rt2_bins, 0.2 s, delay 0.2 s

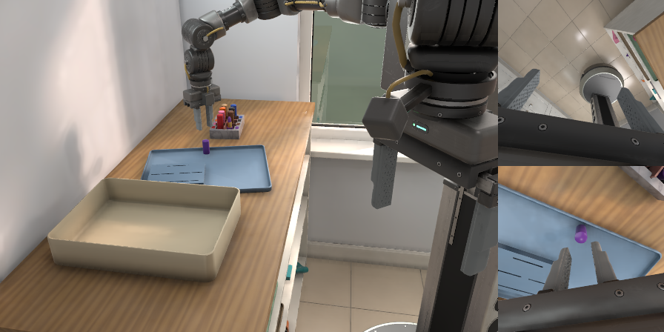R 421 -646 966, 0 0 -100, -97 -23 0, 30. L 562 394 1259, 0 0 -100, 0 -100 0, 110. Base. Camera 868 658 1519, -37 -81 -46, -90 43 -3

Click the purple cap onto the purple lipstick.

0 128 128 108 128 128 128 186 128 128 128 128 128 128 0 128 128 128
